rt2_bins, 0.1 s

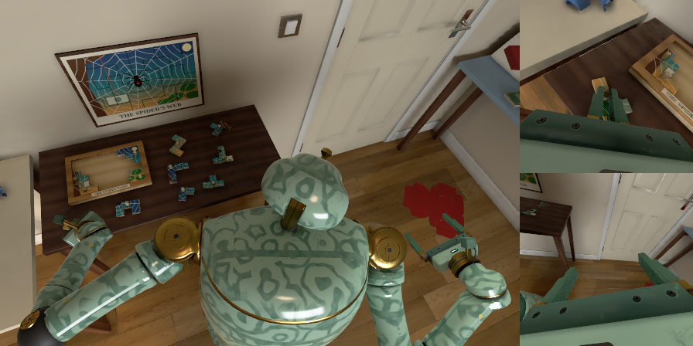R 179 -445 250, 89 17 -43, 36 -85 40, 110. L 251 649 26, 39 65 -65, 86 -51 0, 11. Base. Camera -129 121 1035, 51 -9 -85, -1 -100 9

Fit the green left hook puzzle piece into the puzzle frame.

0 128 128 128 128 128 128 0 128 128 128 128 128 128 255 128 128 128
